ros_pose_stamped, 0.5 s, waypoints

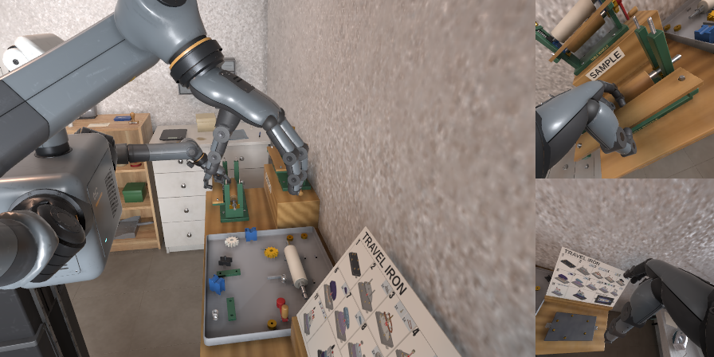R 413 -331 589, 0 0 -100, 91 -42 0, 96, tips 17 -13 122, 29 106 123, 6 107 125, -18 107 121. L 417 582 90, 0 -1 -100, -100 5 0, 24, tips 17 -19 107, 26 -74 109, 6 -44 64, -13 -42 56. Base. Camera 340 -730 775, 20 88 -44, 97 -22 1
right_pose: {position: {x: 0.4126, y: -0.3308, z: 0.5891}, orientation: {x: -0.844, y: -0.537, z: 0.000, w: 0.002}}
right_gripper: {position: 0.0960}
right_thumb: {thumb_x: 0.0168, thumb_y: -0.0127, thumb_z: 0.1219}
right_index: {index_x: 0.0291, index_y: 0.1060, index_z: 0.1235}
right_middle: {middle_x: 0.0056, middle_y: 0.1070, middle_z: 0.1246}
right_ring: {ring_x: -0.0180, ring_y: 0.1068, ring_z: 0.1211}
left_pose: {position: {x: 0.4172, y: 0.5815, z: 0.0905}, orientation: {x: 0.691, y: -0.723, z: 0.006, w: 0.002}}
left_gripper: {position: 0.0241}
left_thumb: {thumb_x: 0.0170, thumb_y: -0.0185, thumb_z: 0.1075}
left_index: {index_x: 0.0265, index_y: -0.0742, index_z: 0.1088}
left_middle: {middle_x: 0.0056, middle_y: -0.0440, middle_z: 0.0637}
left_ring: {ring_x: -0.0135, ring_y: -0.0420, ring_z: 0.0564}
base: {forward: 0.0000, left: 0.0000, turn_left: 0.000}

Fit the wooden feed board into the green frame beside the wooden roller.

right_pose: {position: {x: 0.4125, y: -0.3307, z: 0.5891}, orientation: {x: -0.844, y: -0.537, z: 0.000, w: 0.002}}
left_pose: {position: {x: 0.4174, y: 0.5811, z: 0.0885}, orientation: {x: 0.690, y: -0.723, z: 0.006, w: 0.002}}
left_gripper: {position: 0.0285}
left_thumb: {thumb_x: 0.0169, thumb_y: -0.0151, thumb_z: 0.1073}
left_index: {index_x: 0.0266, index_y: -0.0771, index_z: 0.1089}
left_middle: {middle_x: 0.0056, middle_y: -0.0440, middle_z: 0.0636}
left_ring: {ring_x: -0.0134, ring_y: -0.0420, ring_z: 0.0563}
